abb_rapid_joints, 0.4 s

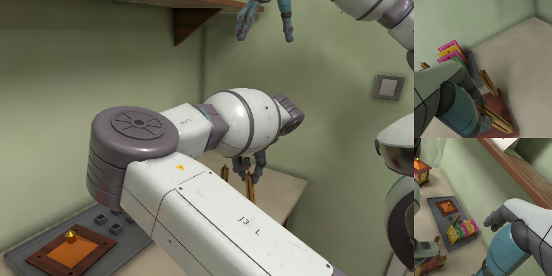R joints 28 123 43 84 134 -85 -12, 598 -417 1398, 0 0 -100, 82 57 0, 119, tips 21 -14 152, 30 130 154, 6 130 155. L joints 143 -1 -90 105 76 -89 110, 561 -310 984, -12 -11 -99, -99 -1 12, 6, tips 22 -39 153, 24 -73 155, 9 -56 79. Torso joints 290. Base. Camera 283 417 1411, 48 -80 -37, -85 -53 4
T_ROB_R: MoveAbsJ [28.1,123.2,42.9,84.5,134.3,-85.3,-12.4], vmax, fine, tool0;
T_ROB_R: g_MoveTo 119.0;
T_ROB_R: Set_thumb [21.3,-13.6,151.9];
T_ROB_R: Set_index [29.9,129.6,153.6];
T_ROB_R: Set_middle [5.8,130.3,154.5];
T_ROB_L: MoveAbsJ [142.9,-0.9,-89.8,104.7,76.3,-89.2,109.7], vmax, fine, tool0;
T_ROB_L: g_MoveTo 5.6;
T_ROB_L: Set_thumb [21.5,-38.7,153.0];
T_ROB_L: Set_index [23.9,-73.3,155.2];
T_ROB_L: Set_middle [9.0,-56.0,78.5];
Set_torso [290.0];
Set_base [0.0,0.0,0.0];

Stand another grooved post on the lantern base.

T_ROB_R: Set_thumb [21.2,-13.5,151.9];
T_ROB_R: Set_index [30.0,129.5,153.6];
T_ROB_L: MoveAbsJ [144.1,-3.1,-90.8,104.8,75.3,-91.0,111.0], vmax, fine, tool0;
T_ROB_L: g_MoveTo 0.0;
T_ROB_L: Set_thumb [23.3,-50.6,150.0];
T_ROB_L: Set_index [26.0,-61.6,151.4];
T_ROB_L: Set_middle [9.0,-56.1,78.6];
